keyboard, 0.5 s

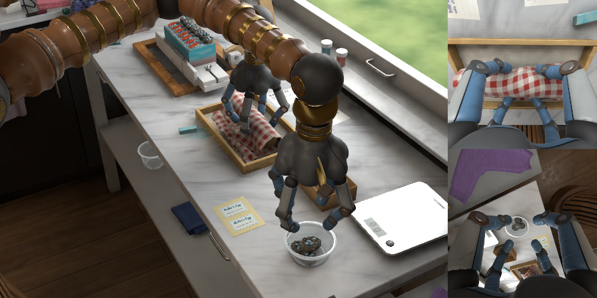R 127 761 803, 0 100 1, -75 0 66, 68, tips 0 -44 179, 44 0 179, 0 43 179, -44 0 179. L 47 916 1332, -3 100 -2, 95 2 -31, 79, tips 0 50 179, 48 6 178, -6 -49 179, -50 -8 178. Base. Camera 965, -2 61 80, 100 4 0

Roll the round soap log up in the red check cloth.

R> x1 L> d21 w10 i5 l11 x15
